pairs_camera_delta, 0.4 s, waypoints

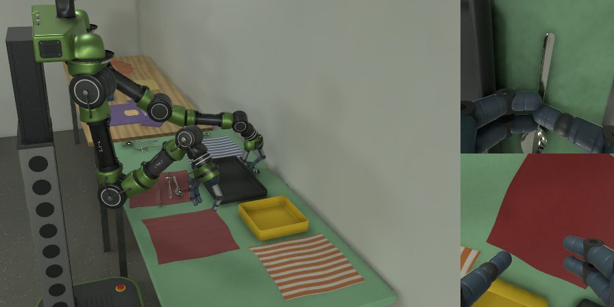R -81 169 1656, -3 91 42, -82 -26 51, 53, tips 0 -35 145, 12 35 146, -12 35 146. L 100 57 2233, -3 90 43, 94 -12 32, 0, tips 0 5 129, 12 -5 130, -12 -5 130. Base. Camera 1014, 3 -90 -43

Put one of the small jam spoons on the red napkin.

R: position x=+0 y=+0 z=+0 grip=-1 thumb thumb_x=+0 thumb_y=+0 thumb_z=+0 index index_x=+0 index_y=-1 index_z=+0 middle middle_x=+0 middle_y=-1 middle_z=+0 | L: position x=+0 y=+6 z=+3 grip=+1 thumb thumb_x=+0 thumb_y=-1 thumb_z=-1 index index_x=+0 index_y=+1 index_z=-1 middle middle_x=+0 middle_y=+1 middle_z=+0 | base forward=+0 left=+0 turn_left=+0.0
